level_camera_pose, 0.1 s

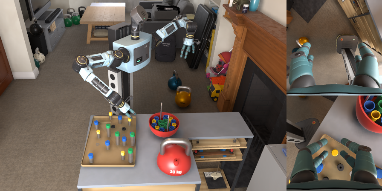R -66 1059 1342, 47 83 31, 55 1 -84, 32, tips 19 -24 131, 19 24 131, -19 24 131, -19 -24 131. L 367 801 1797, 0 100 0, -61 0 -79, 112, tips 19 66 131, 19 -66 131, -19 -66 131, -19 66 131. Base. Camera 1158, 1 56 83, 100 -2 0
R484765586547583531555501416032t500500500i500500500m500500500r500500500 L592700699500600500439500421112t500500500i500500500m500500500r500500500 B500500500

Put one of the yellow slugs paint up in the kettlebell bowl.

R484765585548586516530500405032
